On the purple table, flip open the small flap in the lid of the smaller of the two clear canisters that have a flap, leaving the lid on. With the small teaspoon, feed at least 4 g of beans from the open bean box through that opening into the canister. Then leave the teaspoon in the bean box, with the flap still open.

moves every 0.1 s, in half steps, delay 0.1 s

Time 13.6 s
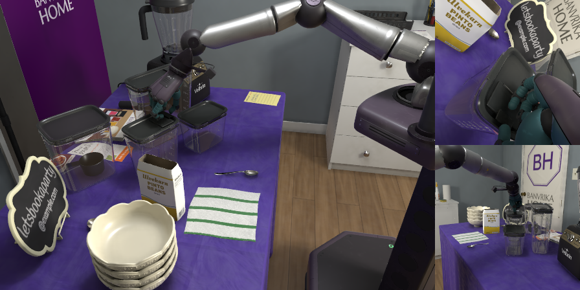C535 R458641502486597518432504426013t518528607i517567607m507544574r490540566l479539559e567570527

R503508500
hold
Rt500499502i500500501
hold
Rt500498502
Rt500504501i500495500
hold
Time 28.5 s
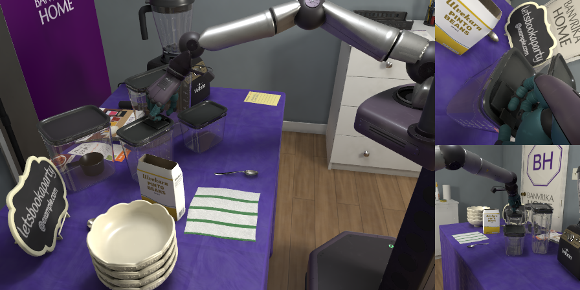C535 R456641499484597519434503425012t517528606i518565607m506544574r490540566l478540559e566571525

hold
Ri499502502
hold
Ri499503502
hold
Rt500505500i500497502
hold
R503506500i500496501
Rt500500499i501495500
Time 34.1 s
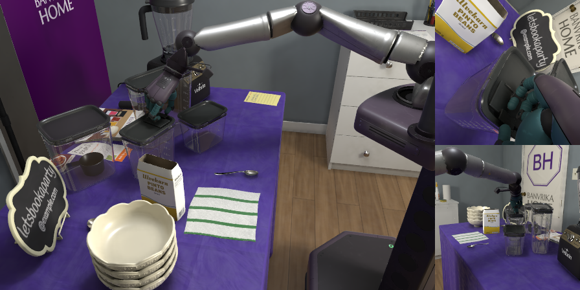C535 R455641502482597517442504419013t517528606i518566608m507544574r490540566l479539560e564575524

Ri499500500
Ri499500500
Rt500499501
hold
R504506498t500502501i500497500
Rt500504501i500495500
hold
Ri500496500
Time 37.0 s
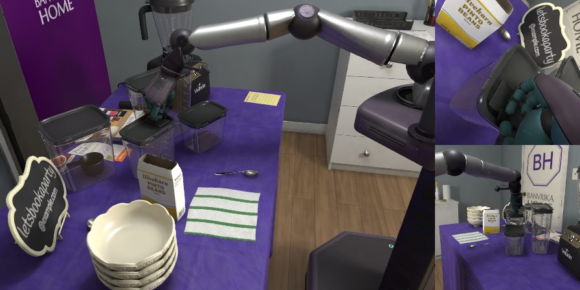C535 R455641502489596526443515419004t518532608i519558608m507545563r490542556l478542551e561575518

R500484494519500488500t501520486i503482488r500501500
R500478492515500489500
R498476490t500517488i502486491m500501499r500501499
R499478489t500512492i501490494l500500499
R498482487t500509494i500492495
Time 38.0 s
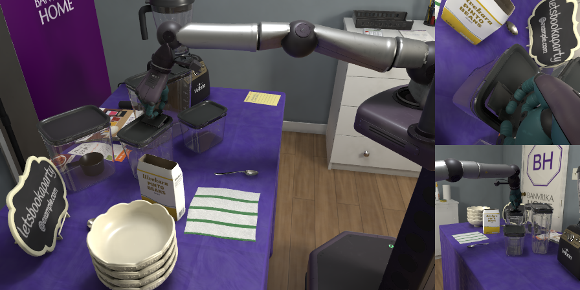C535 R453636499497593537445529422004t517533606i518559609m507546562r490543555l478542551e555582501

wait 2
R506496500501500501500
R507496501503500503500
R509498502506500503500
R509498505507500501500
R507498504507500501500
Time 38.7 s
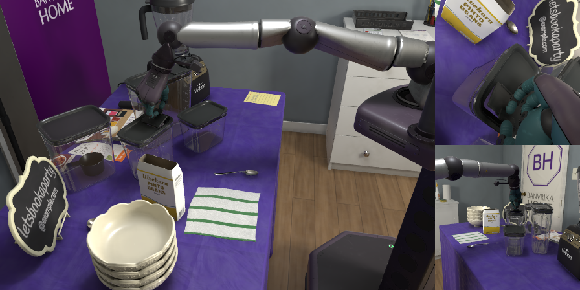C535 R453636500496592538445530422004t517533606i518560609m507546562r490543555l478542551e556579503

R506498503
R507498501
R507498501501500501500
hold
hold
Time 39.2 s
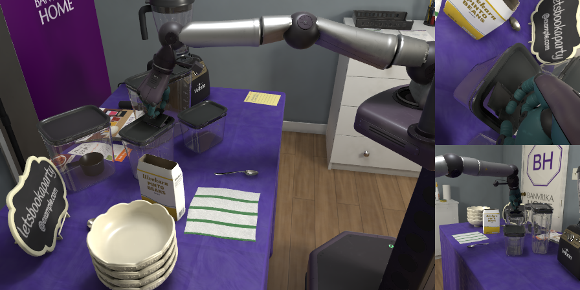C535 R454636501496591541444532423004t517533606i518560609m507546562r490543555l478542551e557577504

hold
R504498498500500500500t501506497i501492495
Rt500502499i500497499
Rt500499500i500501500
Rt500497500i500503500
Rt500494500i500506500
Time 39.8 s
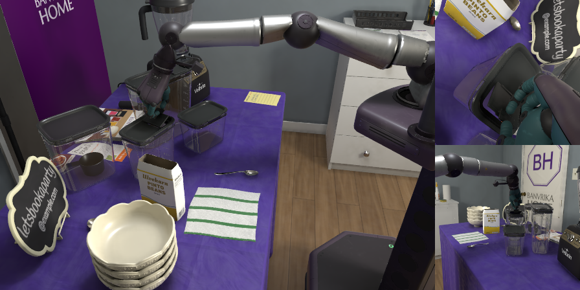C535 R454636501496591542444533423005t517533606i518560609m507546562r490543555l478542551e557577504

Rt500493501i499508499m500499505r500498504l500498504
Rt500496500m500499506l500499503
Ri499503499m500498508r500498507l501498505
Rm500499507r500500504l500500503
Ri500499500r500500502l500500503
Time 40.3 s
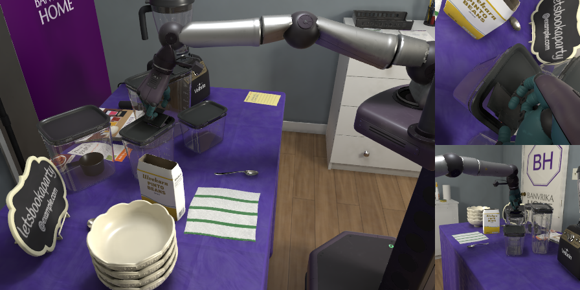C535 R454636501496591542445533423015t517526606i517568608m507544568r490541560l478540554e557577504

Rm500500503r500500502l500500502
Rr500500502
Rr500500502l501500501
Rr500500502l501500501
Rt500495500i500506500
R503494500494500503500t499491501i499510500r500499501l500499501
R501492499489500509500
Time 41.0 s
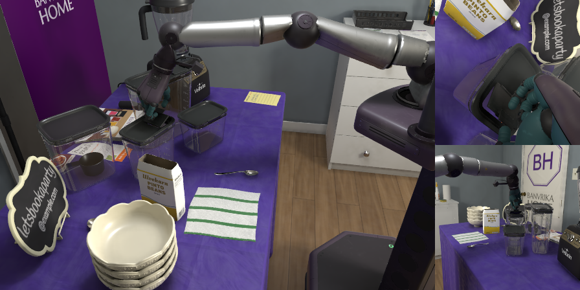C535 R454636501496591542445533423016t517525606i517569608m507543574r490541565l479540559e557577504

R501488499477498517500t499495500
R503488500469498523500
R504498504463498526500
R506506505462500527500
R507512507469500523500
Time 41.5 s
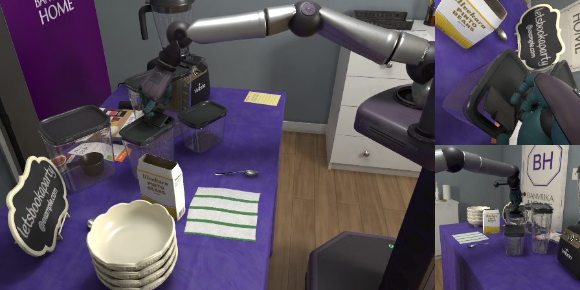C535 R453635500485595527443513419029t516516607i516577608m507543574r490540566l478539559e562572516

R507510504475500518500
R506506503
hold
hold
hold
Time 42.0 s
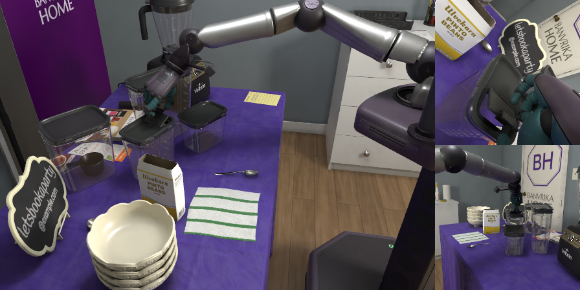C535 R453637500474596511442493419029t516516607i516577608m507543574r490540566l478539559e567573528

R501500499
R501504496
R497510489
R494512486
R491510483
R493504483
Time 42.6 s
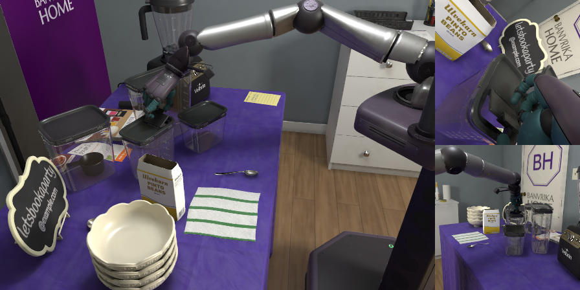C535 R452639499474596511442493419029t516516607i516577608m507543574r490540566l478539559e566574527

R495494485
R497484489
R495478490
R495478490
R497478489
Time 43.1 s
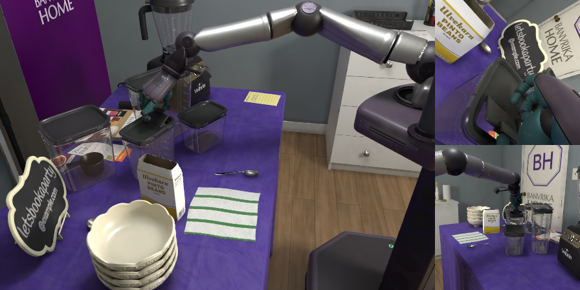C535 R450638496474596511442494419029t516516607i516577608m507543574r490540566l478539559e564575524

R497480489
R498484490
R498488493
hold
hold
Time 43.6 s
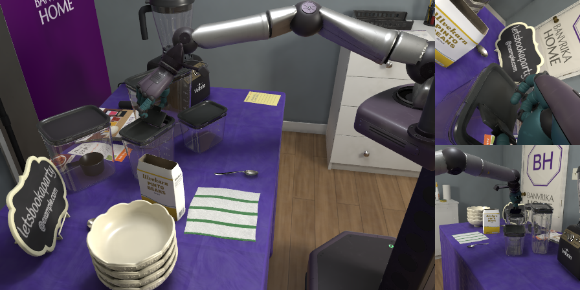C535 R449634494474596511442494419029t516516607i516577608m507543574r490540566l478539559e563574522

hold
Rt501500500
hold
R504500501
R507502504
R509508508
R513514512
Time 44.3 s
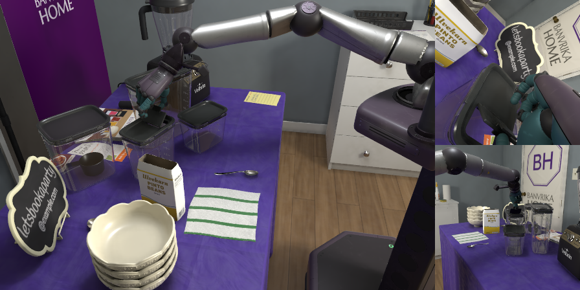C535 R449635495474596511442494419029t517516607i516577608m507543574r490540566l478539559e563574522

R512520511
R507524504
R498520493
R492510485
R491496481
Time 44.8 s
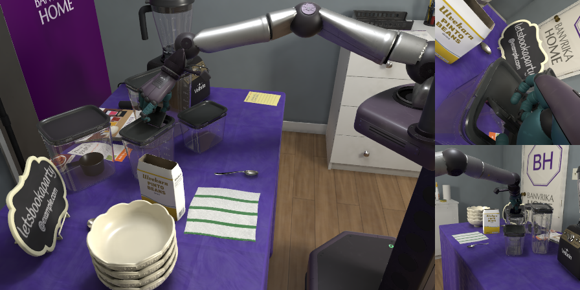C535 R450639495474596511442493419029t517516607i516577608m507543574r490540566l478539559e564576524

R491482481
R491476481
R491474481t499500500
R489478479
R489480477
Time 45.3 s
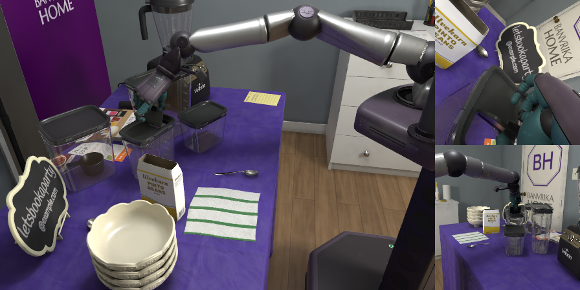C535 R447636492474596511442493419029t516516607i516577608m507543574r490540566l478539559e562576519

R487486475
R486490474
R483494474t500501500
R484498472
R493492483
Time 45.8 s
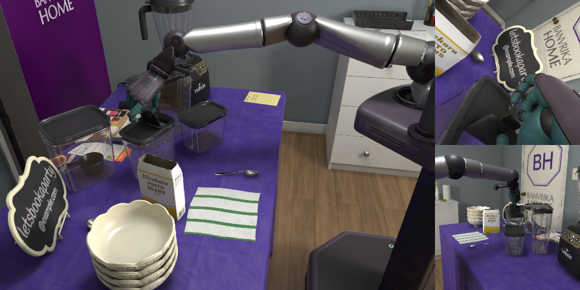C535 R443634486474596511442493419029t516516607i516577608m507543574r490540566l478539559e559579512

R506478503
R516454518
R523428526
R521420522
R516430518e511476512
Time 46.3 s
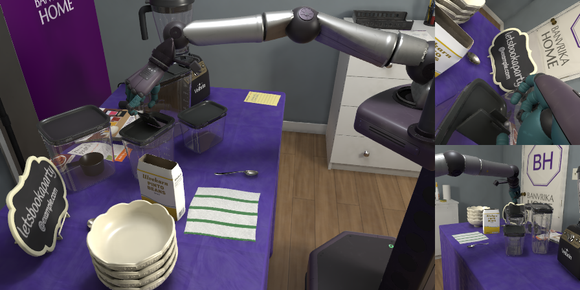C535 R444626488474596511442493419028t516517607i516577608m507543574r490540566l478539559e559576512

R510454509t500499500e506490503
hold
hold
R504496498
hold
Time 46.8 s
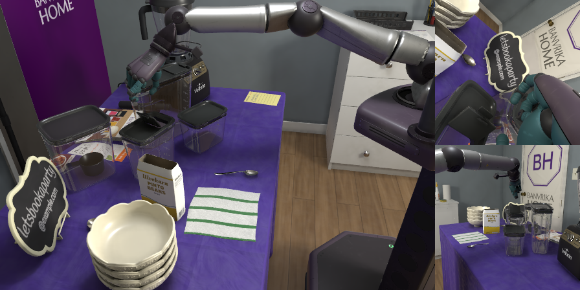C535 R445619490474596511442493419029t516516607i516577608m507543574r490540566l478539559e561572514

hold
Rt500500501i500501502m499500501
Rt501496508i500507510m499501512r500499505l501500501
Rt503487515i501517516m498511532r499502527l502498515
Rt498478514i503522512m498540546r498529551l499510538
Rt498478507i505516505m498559536r498555548l494542546
Ri504507501m500542517r499562525l491561527
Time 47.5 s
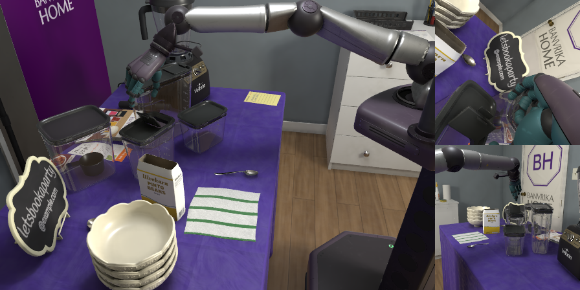C535 R445619490474596511442493419058t518503622i517596624m504556609r489543597l480537578e561572513

Ri502502501m500523502l495549505
Rt500497500i501503500m500510500r500517498l499526493
Rl500510495
Rm500504500l500505497
R508496497496502502500t500512502i500491501m500490500r500491500l500495503
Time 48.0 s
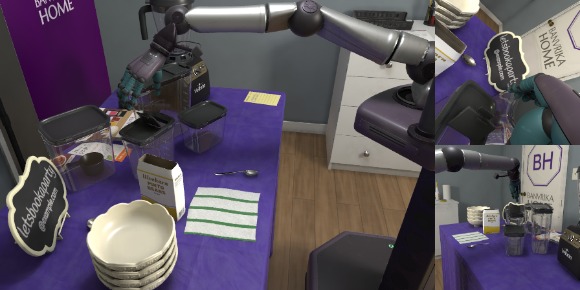C535 R445619490474596511442493419096t515488623i521605625m504605626r488606622l473600605e561572513

R515494489487508502500t500509501i500488500m500489499r500489500l500495503
R525492482476514503500t500507500i500493500m500490499r500489500l500495502
R533488473465522503500t500504500i500497500r500496500l500498501
R538490467458528502500t500504500i500498500r500498500
R542490462452536500500t500511501i500493500m500497500
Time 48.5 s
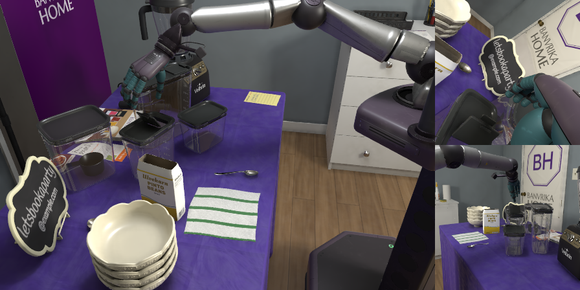C535 R448618487473596502437484424081t515498624i521594625m504594625r488594622l473595607e565568521

R546492458446542497500t500503500i500499500m500499500
R549494452440550495500t500499500i500502500
R551498449437556492500i500503500
R552502445437564486500
R555506442438570485500
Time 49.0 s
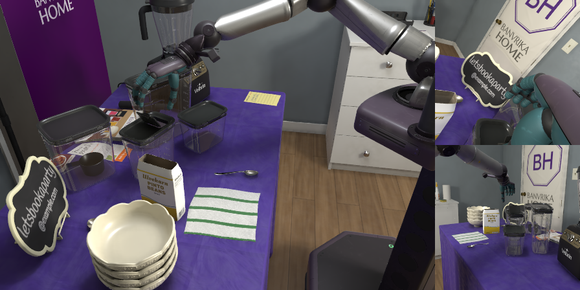C535 R457617476471592473417461460075t515502625i521592625m504592625r488593622l473594608e575559531

R555510439441574485500
R556516438445578486500
R555518439450580487500
R556520438456584490500e507428328
R553522438461584492500
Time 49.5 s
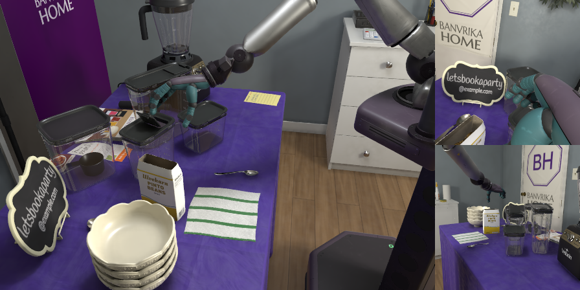C535 R468619462459579454409468525076t515502625i521592625m504593625r488593622l473594608e580538511

R553528435466586496500
R550534432472584499500
R550540429475584501500
R549544428480582504500
R545546430483582507500
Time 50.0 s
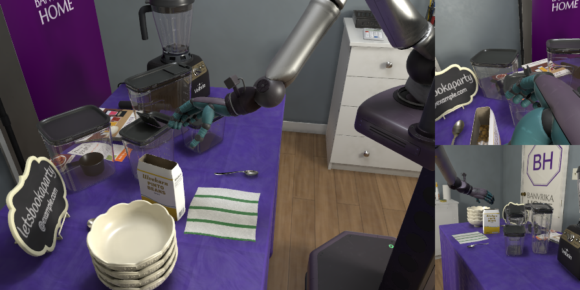C535 R477625450435569467442484580076t515502625i521592625m504593625r488593622l473594608e578534483

R540546431485582508500
R538546434485580511500
R534544439487578515500
R528540445488574516500
R522536452489568515500
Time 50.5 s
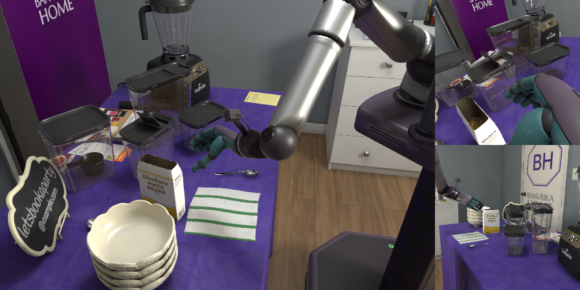C535 R485634438421562504499493600076t515502625i521592625m504593625r488593622l473594608e569550462

R517528464491556513500
R512518481495534509500
R507508493
hold
hold
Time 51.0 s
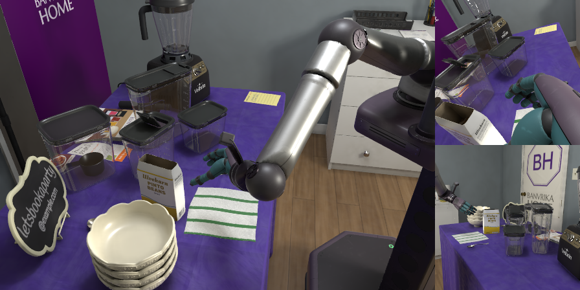C535 R488639432422556529535499594076t515502625i521592625m504593625r488593622l473594608e566567449

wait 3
R500498503
hold
hold
R500500503
hold
R501500501
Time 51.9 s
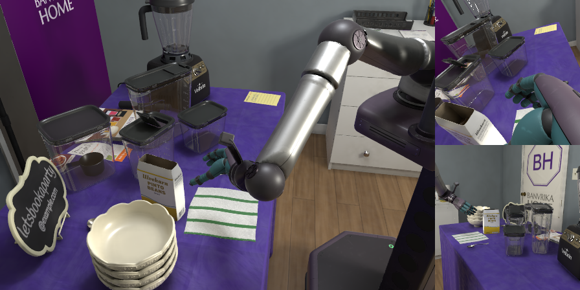C535 R488640432422556529535500594076t515502625i521592625m504593625r488593622l473594608e566567449

hold
R494506503
R485516508
R468536514
R453554519
R443566524
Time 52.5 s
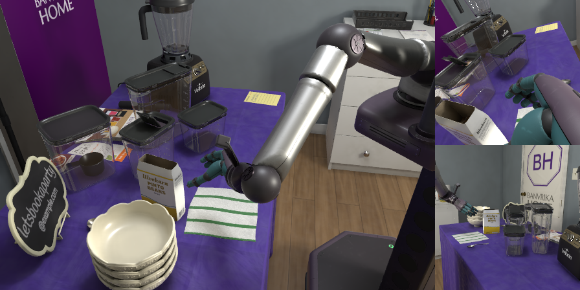C535 R485642433422556529535500594076t515502625i521592625m504593625r488593622l473594608e565570449

R440564524
R443554524
R447546523
R452538521
R454536518
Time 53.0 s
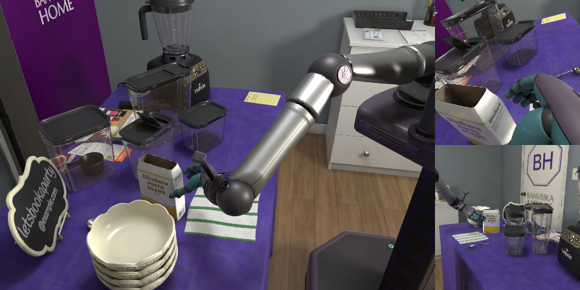C535 R473655438422556529535499594076t515502625i521592625m504593625r488593622l473594608e562587448

R463528515
R471520511
R485510508
hold
hold
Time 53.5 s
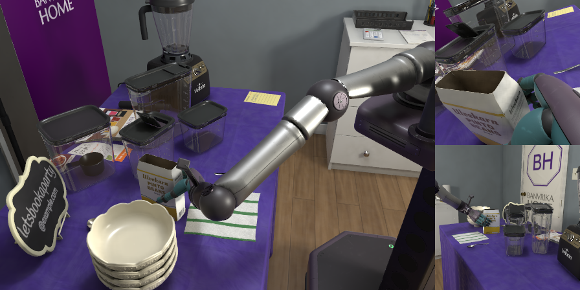C535 R464661441422556529535499594076t515502625i521592625m504593625r488593622l473594608e563601446

hold
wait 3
R506498503
hold
hold
R503496503
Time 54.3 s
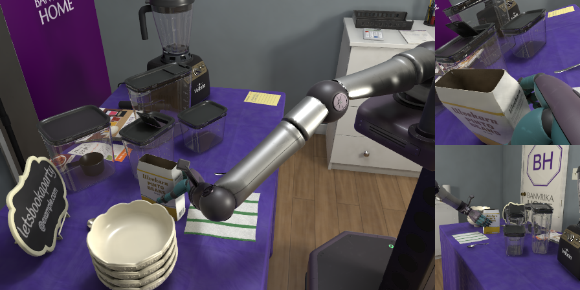C535 R464662441422556529534499594076t515502625i521592625m504593625r488593622l473594608e563601447

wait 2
Rt500504500i500495500m500495500r500496500l500496502
hold
Rt500504500i500495500m500495500r500496500
Rt500504500i500495500m500495500r500496500l500494500
Rt500504500i500495500m500495500r500496500
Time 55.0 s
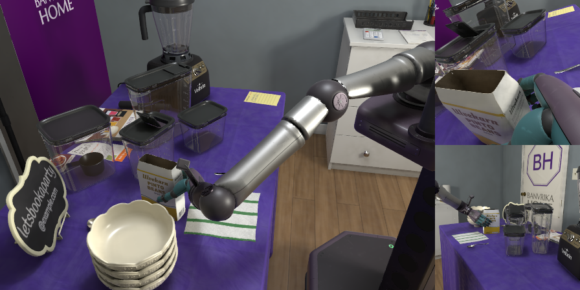C535 R464661441422556529535500594067t515505625i521587625m504588625r488589622l472590609e562601447

Rt500504500i500495500m500495500r500495500l500495500
Rt500504500i500495500m500495500r500495500l500495500
Rt500504500i500495500m500495500r500495500l500494500
Rt500504500i500495500m500495500r500495500l500495500
Rt500504500i500495500m500495500r500495500l500495500
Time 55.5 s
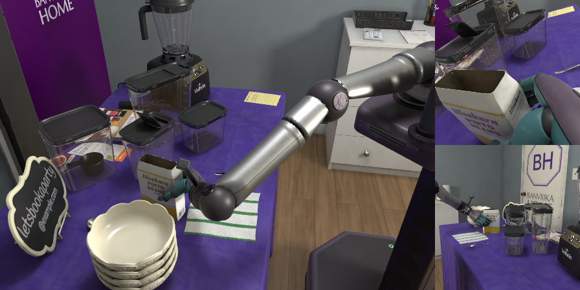C535 R464661441422556529535500594054t515511624i521579625m504580625r488582622l473580609e562601447

Rt500504500i500500499m500495500r500495500l500494500
Rt500504500i500501500m500495500r500495500l500495500
Rt500505500m500501500r499495500l500495500
Rt500509499i500495500m500497499r499496500l500501500
Rt501523495i500487498m500493498r500497499l500501500
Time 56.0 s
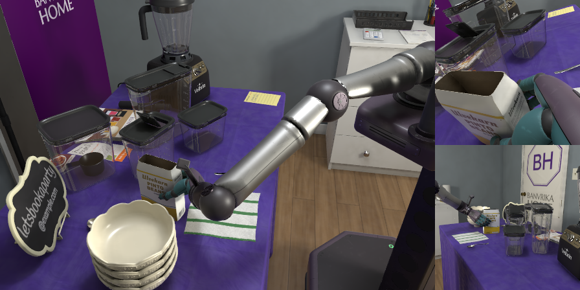C535 R464661441422556529535499594047t516516625i521578625m504576625r488575622l472572609e562601447

Rt502535489i499481496m500489497r501494499
Rt502535489m500489497l500499500
Rt503536488i499479495m501488497l500498500
Rm501487497
Rt503536488i500478495m501486497l500498500
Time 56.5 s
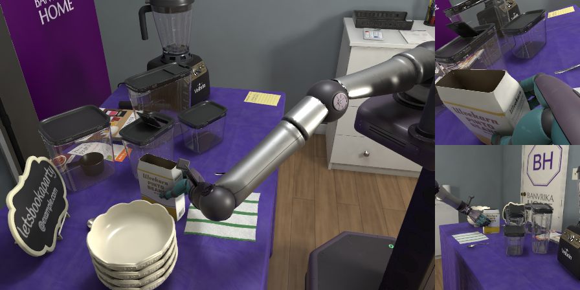C535 R464661441422556529535499594041t516520624i521576625m504575625r488574622l472572609e562601447

Rt503537487l500498500
hold
Rt503538487i499477495m500486497l500498500
hold
hold
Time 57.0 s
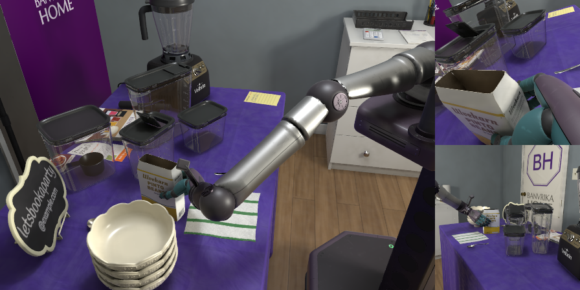C535 R464661441422556529535499594041t516519624i521575625m504574626r488573622l472571609e562601447

Rt503539486m501485496r500494499l500498500
hold
hold
hold
hold
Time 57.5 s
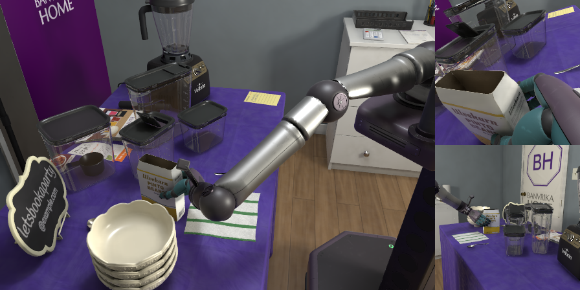C535 R464661441422556529535499594041t516519624i521575626m504574626r487573622l472571609e563601447

hold
hold
hold
R503486500
R503470500
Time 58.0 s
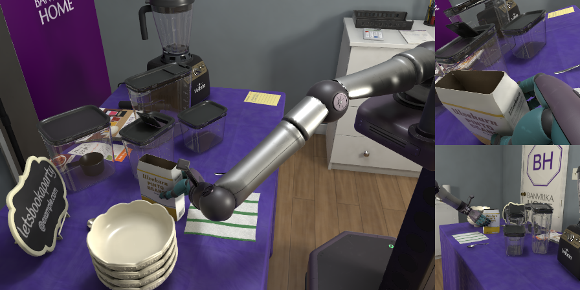C535 R464661441422556529535499594041t516518624i521575626m504574626r487573622l472570609e563601447

R501440501
R503420503500498500500t503540486i500476494l500497500
R508416500510486495500
R514426496521472489500
R518440495532456483500e507396517
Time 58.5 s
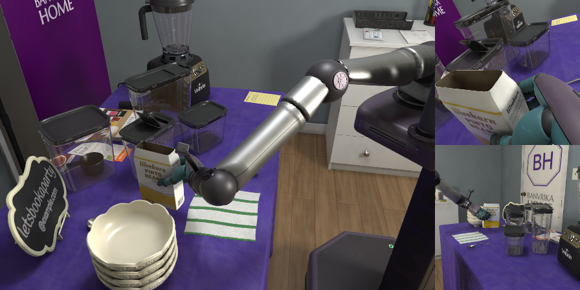C535 R465649441422556527530497595041t517518625i521574626m504573626r487572622l472569609e561589449

R520448496537448480500e512398516
R518454495540444477500e519402517
R519456493541442478500t502541486m500485496r500494499l501497500
R518462495541442478500
R518468495541442481500
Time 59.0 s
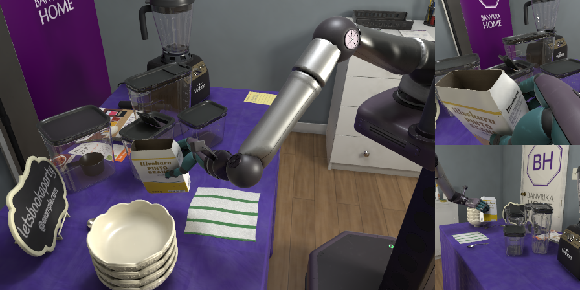C535 R468639439423563513490468594041t518518625i521574626m504573626r487571622l472568609e564567454

R517476496541442481500
R515480495540440482500
R514482494540440482500
R512482495540440482500r501494498l500497499
R511484497542440484500
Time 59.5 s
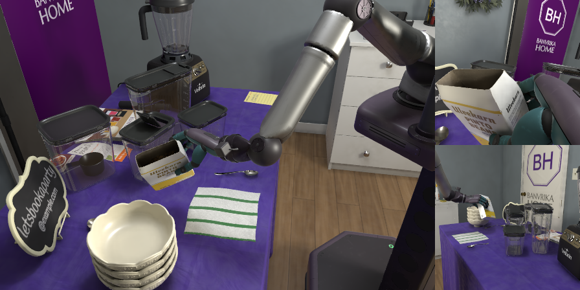C535 R471635437430572501447448567041t518518625i521574626m503572626r487570622l472567610e570552459

R508484497542438484500
R507486498540438485500
R504484498539438487500
R503488500540438488500r500496499l501499500
R501492501540438488500
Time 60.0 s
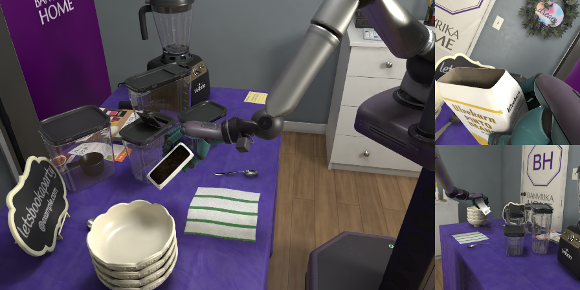C535 R472633436441580494420443519040t519518625i521574626m503572626r488569621l472566609e574542466

R499496501540438488500
R494502503539436489500
R492506503538436491500
R492512503538436491500t499542485m501486495
R489514503538436491500
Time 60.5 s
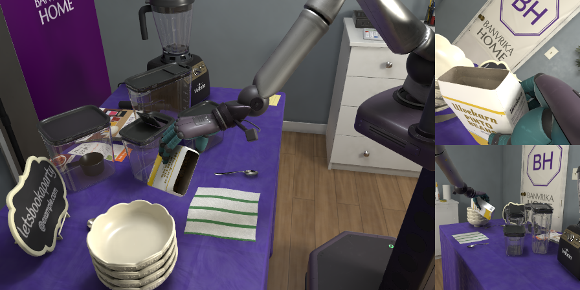C535 R472634436451587494420453464040t519518625i521574626m503572626r487569621l473566609e574539478

R488516505538436491500
R483518507536436492500
R478518510535436494500
R475520513535436497500
R474524514534436498500
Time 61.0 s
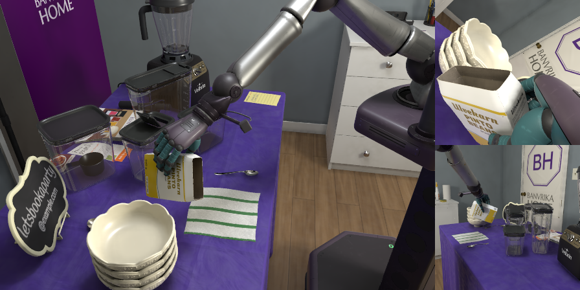C535 R469640437460592499446475420040t519518625i521574626m504572626r487570621l473566609e566552504

R474532514532436497500
R477540511534434495500
R477546511535434497500
R479548508534436498500
R485546505525450499500
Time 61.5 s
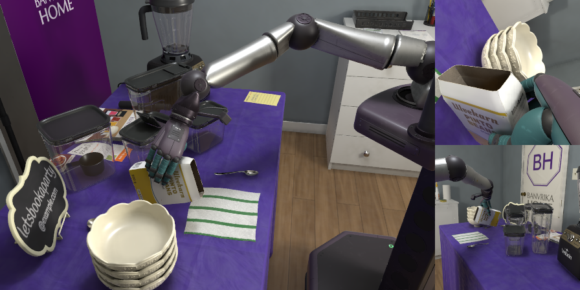C535 R463649440462592504490500401040t519518625i521574626m504572626r487570621l473566609e558580512

R492542503517468499500
R499536501
R503532503504494504500
R510528501502498510500
R516520501499500516500
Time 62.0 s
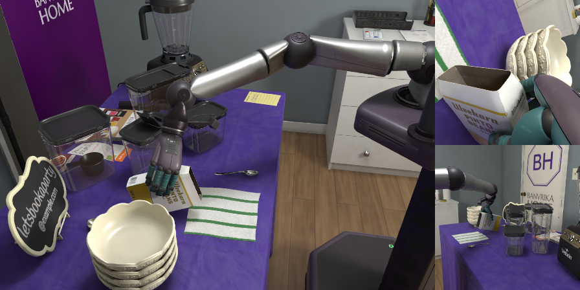C535 R461658441461592506509510401040t519518625i521574626m504572626r487570621l473566609e554590502

R520518502498500520500
R520518502498500520500
R520518502498500520500
R521516500498500520500
R518512500498500517500
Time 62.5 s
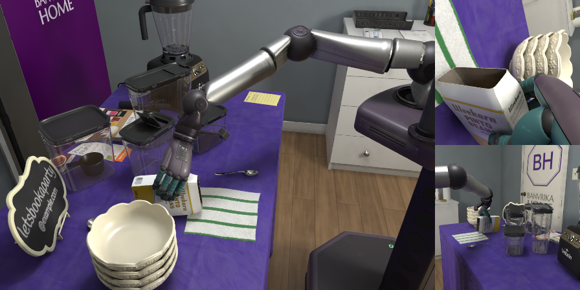C535 R464662441449586506507511401040t519518625i521574626m504572626r487569621l473566609e557589511

R516508501498500511500
R508504500
hold
hold
hold
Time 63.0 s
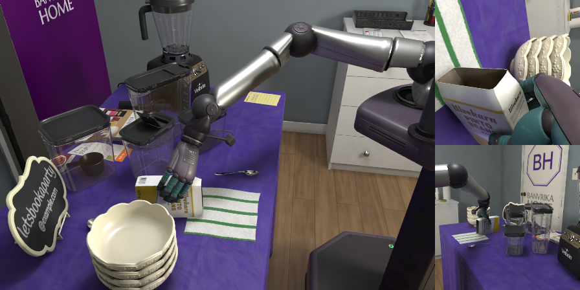C535 R466663441443582505506511401040t519518625i521574626m504572626r487570621l473566609e558587515

hold
hold
Rt501542485i499476493l499498500
hold
hold
